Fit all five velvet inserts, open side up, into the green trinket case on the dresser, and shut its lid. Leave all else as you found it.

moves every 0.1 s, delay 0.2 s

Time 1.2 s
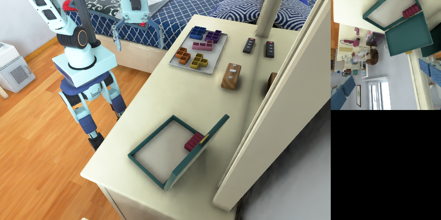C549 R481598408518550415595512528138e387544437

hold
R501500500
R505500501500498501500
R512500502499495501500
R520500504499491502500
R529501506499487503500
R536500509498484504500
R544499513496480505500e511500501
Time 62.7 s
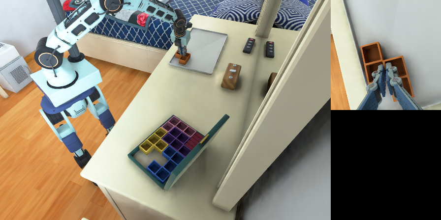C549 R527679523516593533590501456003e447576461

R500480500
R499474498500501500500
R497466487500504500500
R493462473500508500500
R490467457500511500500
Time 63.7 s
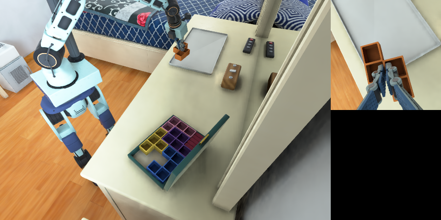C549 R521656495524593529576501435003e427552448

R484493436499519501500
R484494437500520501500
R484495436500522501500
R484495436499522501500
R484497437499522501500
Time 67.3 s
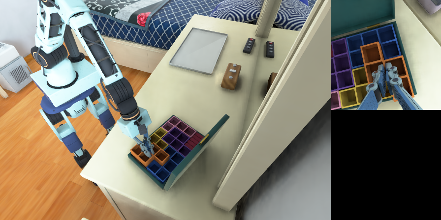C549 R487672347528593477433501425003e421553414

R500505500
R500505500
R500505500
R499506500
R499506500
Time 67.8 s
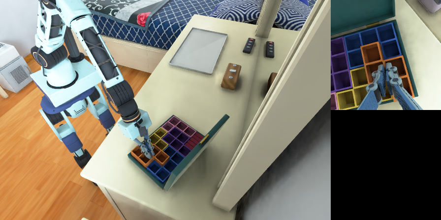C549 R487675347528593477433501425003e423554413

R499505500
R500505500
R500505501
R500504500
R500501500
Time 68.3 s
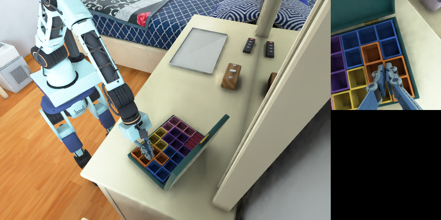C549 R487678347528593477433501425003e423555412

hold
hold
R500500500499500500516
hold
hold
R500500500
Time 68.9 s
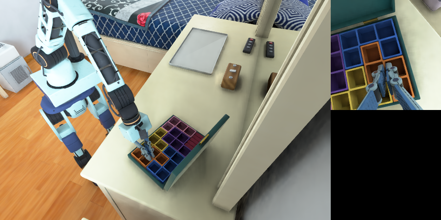C549 R487679347528593476433501425013e424555412

R500498500
R500493500
R500486500
R500478500
R503470498
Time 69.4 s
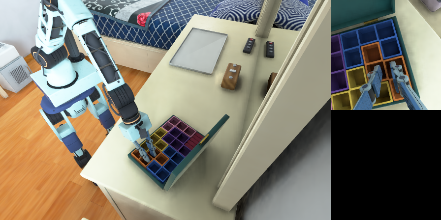C549 R487677347528593476433501425022e422554413

R509461496499500498500
R516456492498500497500
R521455489497500496500
R526456486497500495500e500498507
R526457484497500495500e503500504
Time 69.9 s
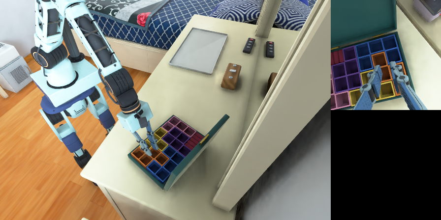C549 R492657345531591474434501425022e418549418

R527457484496500495500e503501500
R526458482496500495500
R527459481496500495500
R529461479496500495500
R531467477496499495500
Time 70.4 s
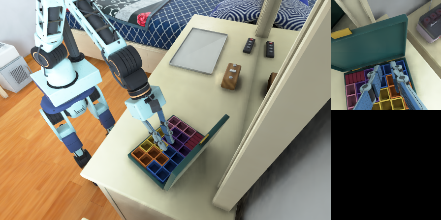C549 R506634336539587469434503425022e420550418

R532477475497499495500
R532488473498500496500
R530499474498500497500
R526508477
R521515481
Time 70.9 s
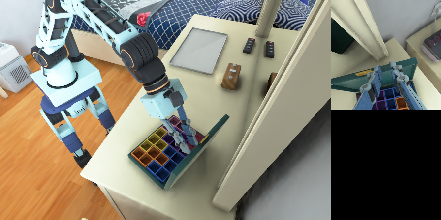C549 R522621323545582465434504425022e430561408

R514522487
R503527497
R491523509
R481509518
R476498522
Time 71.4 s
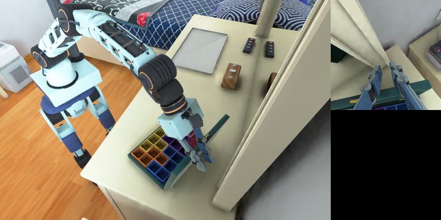C549 R529632317546582465434504425022e434567404

R474495524
R472497525
R469499528
R466503531
R463508533
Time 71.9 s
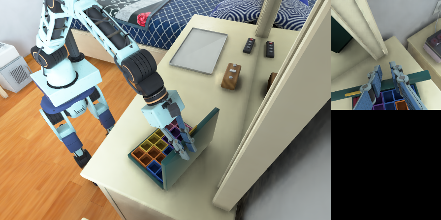C549 R516631329547581464435504424022e421552416

R463515534
R465521533
R467527531
R470533528
R473537525
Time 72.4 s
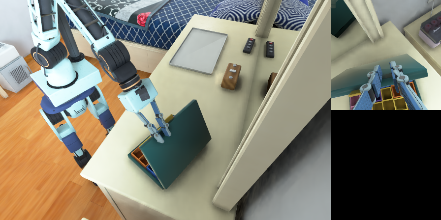C549 R496639347547581463435504425022e405542426

R477541521
R482541517
R487538512
R492531508501500500500
R495522505
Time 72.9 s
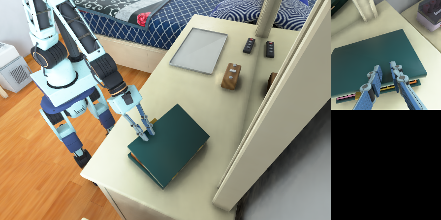C549 R484659358546581463434503425022e404541423

R497515503
R498510502
R499506501
hold
hold
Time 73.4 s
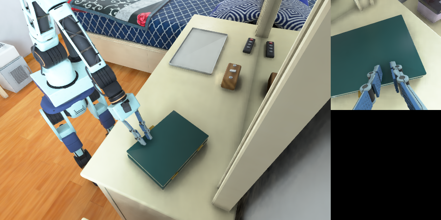C549 R482669360546581464434504425022e405543417

hold
hold
R499501500
R499502500
R500503500
R500503500
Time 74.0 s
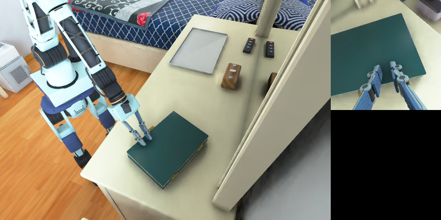C549 R481669360546581464434504425022e405543417

R500502501
R500502501
R500503501
R500503500
R500503500
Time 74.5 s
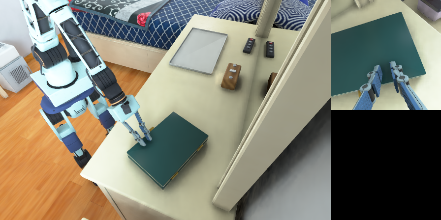C549 R481671360546581464434504425022e405544416

hold
R500500500
hold
hold
hold
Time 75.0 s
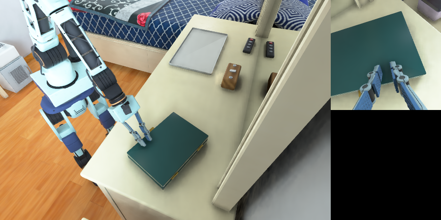C549 R481671360546581464434504425022e405544416

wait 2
R500499500
R500493500
R500484500500500500518
R498472502
R496463504500500500537
R492459507
R490458510
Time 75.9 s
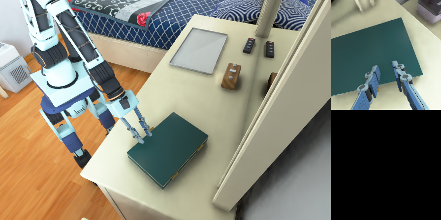C549 R480660361546581464434504425043e400540425

R489464510
R489471509
R491481507
R493489505
R497495503
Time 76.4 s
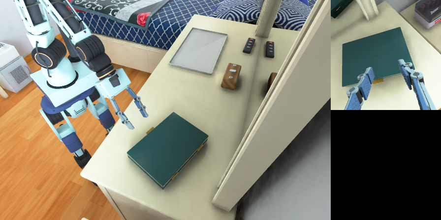C549 R475642366547581464435504425059e385536435

hold
hold
hold
hold
hold
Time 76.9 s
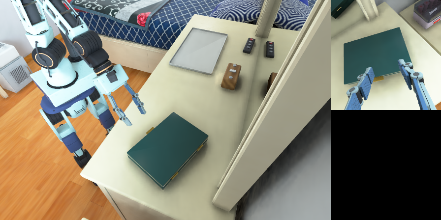C549 R474641367546581464434504425059e383535435

hold
hold
hold
hold
hold
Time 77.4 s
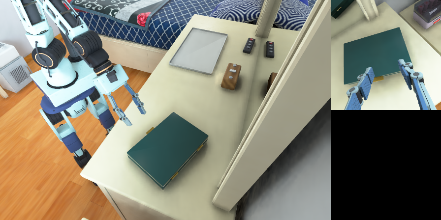C549 R474641367546581464434504425059e383535435

hold
hold
hold
hold
hold
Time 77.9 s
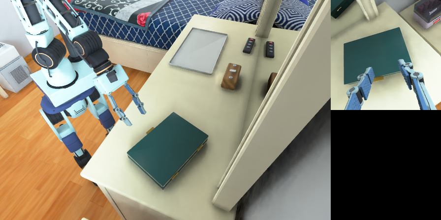C549 R474641367546581464434504425059e383535435

done
